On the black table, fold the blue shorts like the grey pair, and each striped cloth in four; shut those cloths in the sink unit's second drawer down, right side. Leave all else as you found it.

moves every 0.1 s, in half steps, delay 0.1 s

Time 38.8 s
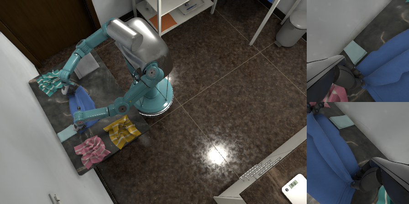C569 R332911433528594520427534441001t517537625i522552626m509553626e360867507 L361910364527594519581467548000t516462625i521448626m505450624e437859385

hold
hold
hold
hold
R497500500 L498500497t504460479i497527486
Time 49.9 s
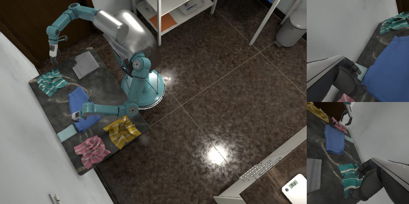C569 R306882491492600495476493403045t515517624i521576625m504577625e340852582 L362887372500600500599500514037t515479625i521427626m504427625e451869384

L481502550500522500500
L479502554500524500500
L476502560500528500500
L472504562500532500500
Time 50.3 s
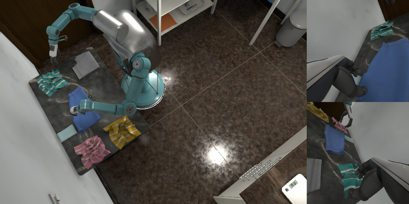C569 R306882491492600495476493403045t515517624i521576625m504577625e340852582 L358888383500600500600500497040t515481624i521426626m504425625e447870386

L470506566500534500500
L470506569500534500500
L469506570500536500500
L468510573500536500500
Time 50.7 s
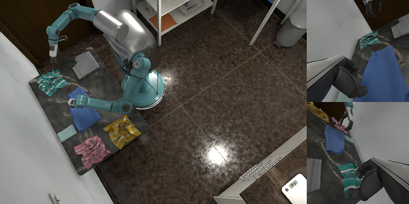C569 R306882491492600495476493403045t515517624i521576625m504577625e340852582 L352889397500600500596500472040t515481624i521425626m504425625e439870389

L469514570500536500500
L468518566500536500500
L468524563500534500500
L470530559500530500500
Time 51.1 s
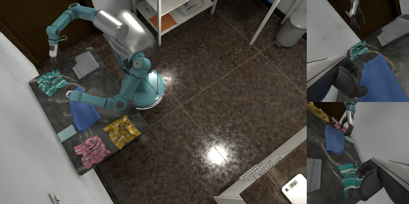C569 R306882491492600495476493403045t515517624i521576625m504577625e340852582 L345892413500600500585500447040t515481624i521425626m504425625e430869395

L472530552500528500500
L473530547501526502500
L476530544501524502500
L480530539500522500500
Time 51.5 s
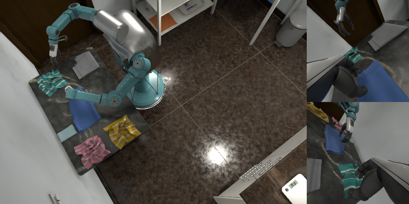C569 R306882491492600495476493403045t515517624i521576625m504577625e340852582 L339898424500600500571500430040t515481624i521425626m504425625e422869402

L480526533500520500500
L482522529500518500500
L489514519500510500500
hold
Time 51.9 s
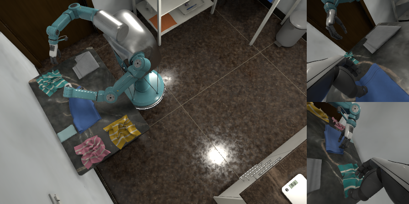C569 R306882491492600495476493403045t515517624i521576625m504577625e340852582 L335904432500600500560500420040t515481624i521425626m504425625e416867409

hold
hold
hold
hold
L500506500
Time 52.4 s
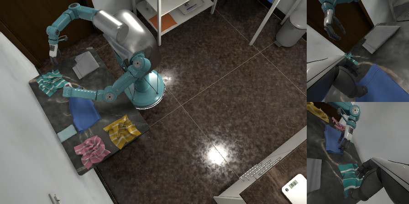C569 R306882491492600495476493403045t515517624i521576625m504577625e340852582 L334905433500600500559500419040t515481624i521425626m504425625e416867410

L502514499
L502520499501502502500
L502524496
L502524496503500500500
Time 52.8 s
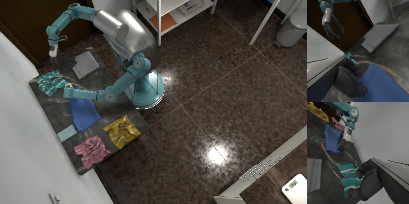C569 R306882491492600495476493403045t515517624i521576625m504577625e340852582 L335908433499600500558501419040t515481624i521425626m504425625e416868410

L503524498
L502520499501500502500
L502516499501500502500
L502508499
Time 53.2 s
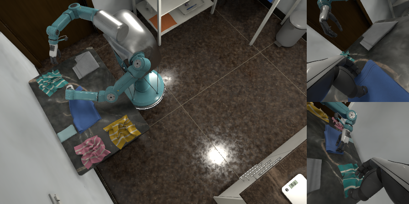C569 R306882491492600495476493403045t515517624i521576625m504577625e340852582 L335913432499600502558502419040t515481624i521425626m504425625e417870410

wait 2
L500500500
L500504500
L500506500
L500508500
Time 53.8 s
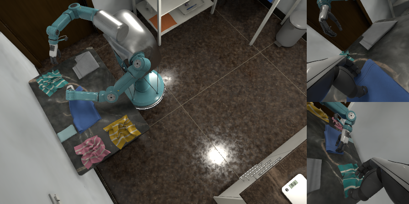C569 R306882491492600495476493403045t515517624i521576625m504577625e340852582 L335913432499600502558502419040t515481624i521425626m504425625e418871410

L500508500
L500508500
L500508500
L500510500
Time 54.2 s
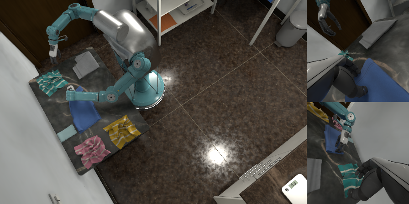C569 R306882491492600495476493403045t515517624i521576625m504577625e340852582 L335915432499600502558502419040t515481624i521425626m504425625e418871411

L500510500
L500510500
hold
hold
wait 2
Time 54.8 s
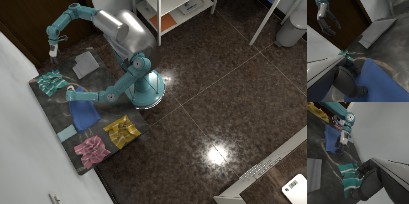C569 R306882491492600495476493403045t515517624i521576625m504577625e340852582 L335916432498600502558503419040t515482624i521426625m504426625e418871411

Lt500494500i500505500m500504500
hold
Li500505500m500504500
Lt500495500i500506500m500504501
Lt500495500i500506500m500504501
